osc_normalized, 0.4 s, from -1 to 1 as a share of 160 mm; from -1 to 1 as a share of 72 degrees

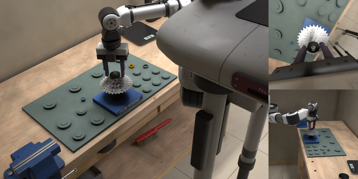R 624 -1 149, 0 1 -100, -80 -60 0, 50. Base. Camera -149 628 840, 57 -54 -62, -71 -70 -6

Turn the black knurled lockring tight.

[-0.002, -0.002, 0.003, 0.005, -0.007, 0.648, 0.08, 0.000, 0.000, 0.000]
